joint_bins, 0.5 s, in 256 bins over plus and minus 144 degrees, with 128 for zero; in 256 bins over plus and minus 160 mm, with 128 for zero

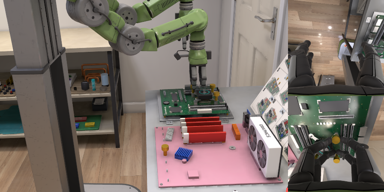R joints -37 16 19 64 136 122 81, 473 90 66, 3 -2 -100, -7 100 -3, 17, tips 18 -16 146, 18 17 147, -18 7 142, -18 -8 143. L joints 24 -14 55 75 69 -158 142, 436 357 168, 0 0 -100, 13 -99 0, 126, tips 18 74 147, 18 -74 147, -18 -74 147, -18 74 147. Torso joints 784. Base. Camera 368 -1186 588, -8 91 -41, 100 7 -4

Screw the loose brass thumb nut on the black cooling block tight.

129 127 125 134 127 132 179 4 128 126 129 128 130 129 128 130 129 128 126 129 128 128 128 128 128 128 128 255 128 128 128 128 128 128 128 128 128 128 128 128 128 128 128 128
